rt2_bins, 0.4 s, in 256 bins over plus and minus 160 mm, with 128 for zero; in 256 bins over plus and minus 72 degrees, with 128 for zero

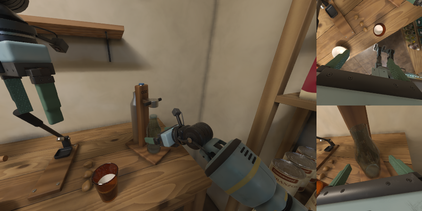R 621 219 126, 36 83 -44, 92 -39 0, 110. L 314 348 336, 0 0 -100, 0 -100 0, 110. Camera 220 37 427, 86 38 -34, 41 -91 0

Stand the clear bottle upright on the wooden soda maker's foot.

0 114 104 169 105 138 122 0 128 128 128 128 128 128 0
